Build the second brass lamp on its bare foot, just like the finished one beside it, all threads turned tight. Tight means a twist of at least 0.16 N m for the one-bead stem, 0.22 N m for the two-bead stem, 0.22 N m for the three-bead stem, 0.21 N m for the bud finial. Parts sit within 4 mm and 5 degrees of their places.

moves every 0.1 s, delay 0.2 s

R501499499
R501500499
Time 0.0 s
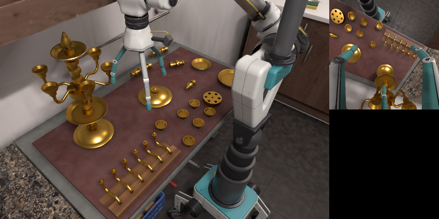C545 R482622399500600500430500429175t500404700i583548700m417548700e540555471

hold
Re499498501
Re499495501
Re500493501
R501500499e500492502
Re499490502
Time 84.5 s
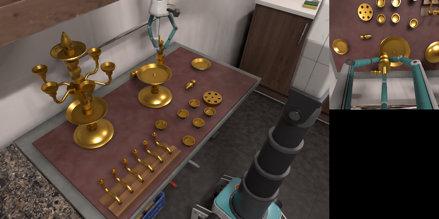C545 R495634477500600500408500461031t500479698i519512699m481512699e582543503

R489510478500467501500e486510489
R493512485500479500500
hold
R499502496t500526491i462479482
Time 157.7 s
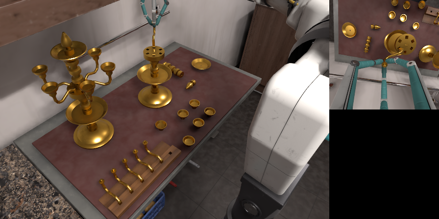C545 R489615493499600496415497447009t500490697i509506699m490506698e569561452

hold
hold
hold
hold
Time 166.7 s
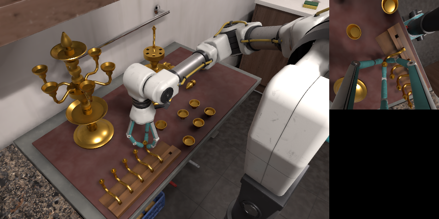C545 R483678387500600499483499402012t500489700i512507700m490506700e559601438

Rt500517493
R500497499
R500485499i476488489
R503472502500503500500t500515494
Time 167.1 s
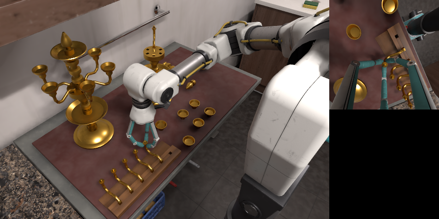C545 R483678387500600499483499402009t500491698i511505699m491505699e559601438

R511460515500513500500t500516494i475487488m524486488
R521455530501526500500t500517493i473486487m526485487e530478521
R528455540500538500500t500518492i472485486m527485486e541478522
R529456543500546500500e543479520
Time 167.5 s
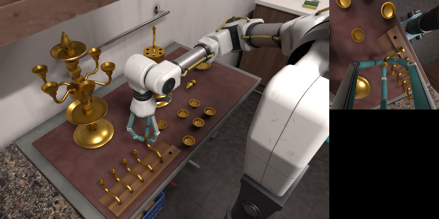C545 R486668391500600500471499404008t500491698i511506699m491505699e562597441

R526456543500550500500t500517493
R524456543500552500500
R522456542500552500500
R520455542500552500500
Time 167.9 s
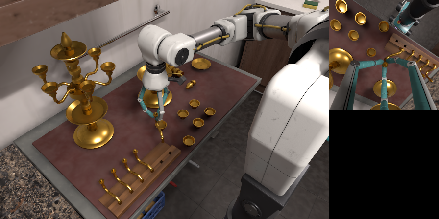C545 R495654405499600500426499433008t500491697i511506699m491505699e576590447

R519455542500552500500
R518455542500552501500m528486487
R517456542500552501500e530474508
R516457541500551501500e527465508
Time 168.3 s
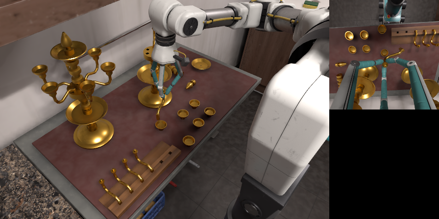C545 R500641418498600500402498478008t500491697i511506699m491505699e584585450

R514458539500551500500e524465507
R513460538500552500500e521469505
R512463536499552501500
R511466534499552501500
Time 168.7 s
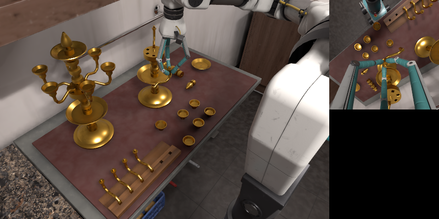C545 R506626434498600501410498543008t500492697i511506699m491506699e594573453

R510470532500552502500e517482501
R509474529500552501500e515478501
R508479527500550501500e514480500
R507484523499547501500t500516494i471485485m528486486e512485500
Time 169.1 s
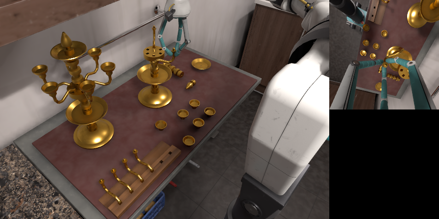C545 R510616445497600502449497586008t500492697i511506699m491506699e599567453

R506494519500538501500
R505503514500527501500
R503505508500515501500
hold
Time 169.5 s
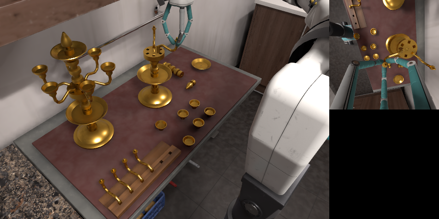C545 R512613452498600502490498599008t500492697i511506699m491506699e602563453

R500500500
hold
hold
hold
hold
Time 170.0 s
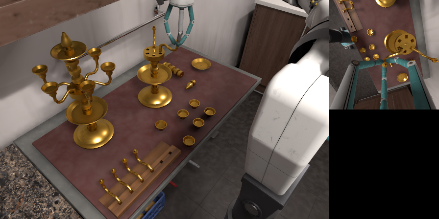C545 R512615454497600502499498600008t500492697i511506699m491506699e603564453

hold
hold
R500498497
Rt500515495i470485485m529487486
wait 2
R500499497502499500500
R501500496504498500500
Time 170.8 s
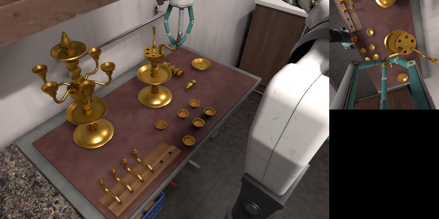C545 R512615454497600502499498600008t500491698i511506699m491506699e603564453

R501501495506497500500
R502502495506496500500
R501501496
hold
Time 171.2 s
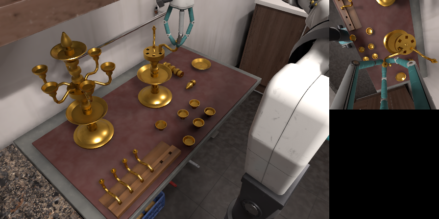C545 R512615453497600507496493600008t500491698i511506699m491506699e603564453

R500499497501500500500
hold
Ri469486484m529488486
hold
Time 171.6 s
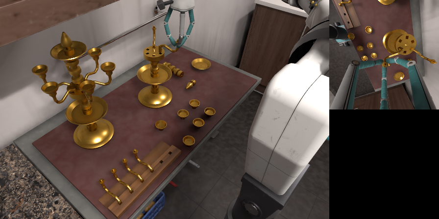C545 R512616453497600509494491599008t500491698i511506699m491506699e603564453

hold
R500498499
R501498499499500500500
R501498499498500500500
R501499499
R501501498
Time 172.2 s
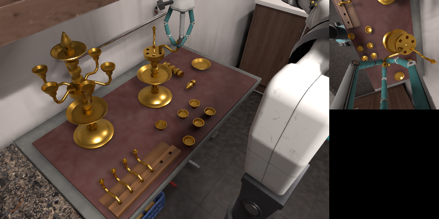C545 R513616453497600508495491599008t500491698i511506699m491506699e603564453

R500503498
R500504498
R500504498
R500504498
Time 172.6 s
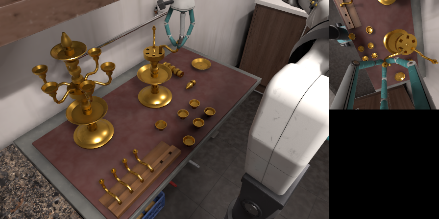C545 R513617453497600507495493600008t500491698i510506699m491506699e604565453

R499504499
R499503499
hold
hold
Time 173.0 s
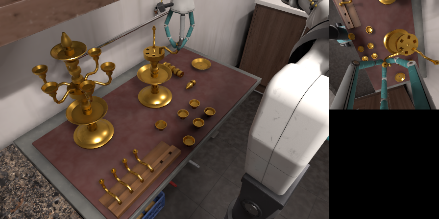C545 R513618453497600507495493600008t500491698i510506699m491506699e604565453

hold
R500501498
R500504498
R500507498
R500507498
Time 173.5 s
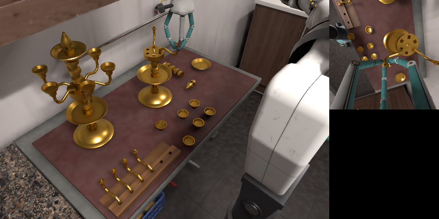C545 R512619453497600507495493600008t500491698i510506699m491506699e604566453

R500505498
hold
Rt500514495i468486483
hold
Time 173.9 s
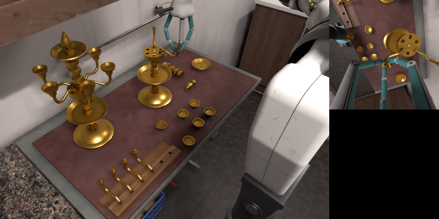C545 R513622453497600507495493600008t500491698i510506699m491506699e604567453

hold
Rt500507498i484493493m515494494
Rt500501500i500500501m501500500
Rt500499500i501500500m499501500
